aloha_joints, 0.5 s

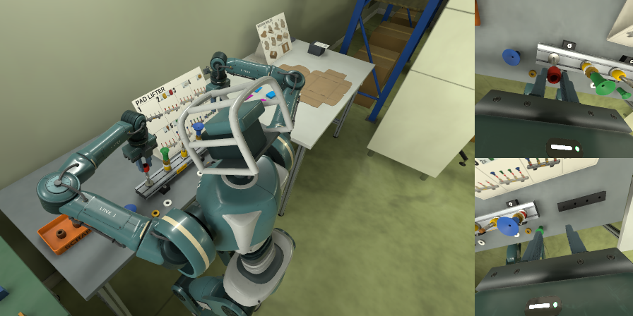R joints -33 116 48 102 -66 97 -150, 407 -368 1041, 0 0 -100, 0 -100 0, 46. L joints 110 23 -95 100 -71 90 -103, 416 43 982, 0 0 -100, 2 -100 0, 26. Torso joints 310. Base. Camera -224 419 1734, 38 -60 -71, -80 -59 7
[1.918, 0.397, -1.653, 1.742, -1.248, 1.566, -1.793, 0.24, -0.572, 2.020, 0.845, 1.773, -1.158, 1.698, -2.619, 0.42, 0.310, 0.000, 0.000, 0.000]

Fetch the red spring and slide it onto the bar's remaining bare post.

[1.828, 0.401, -1.711, 1.787, -1.348, 1.481, -1.766, 0.00, -0.571, 2.020, 0.845, 1.773, -1.158, 1.698, -2.619, 0.42, 0.310, 0.000, 0.000, 0.000]
